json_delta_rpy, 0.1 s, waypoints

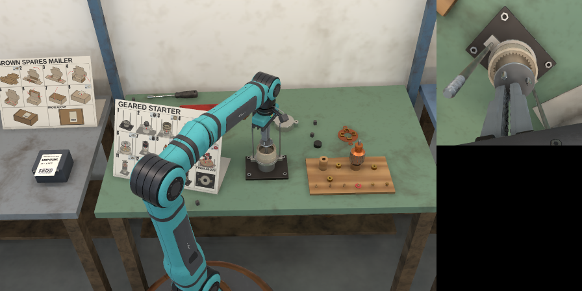R 343 -385 158, 0 0 -100, -61 79 0, 5. Base. Camera -911 141 1391, 71 -19 -68, -33 -94 -7

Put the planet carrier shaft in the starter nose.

{"arm": {"position": {"x": 0.5, "y": -0.1, "z": -9.2}, "rotation": {"roll": -0.1, "pitch": 0.3, "yaw": -0.4}, "grip": 0.00}, "base": {"forward": 0.0, "left": 0.1, "turn_left": 0.0}}
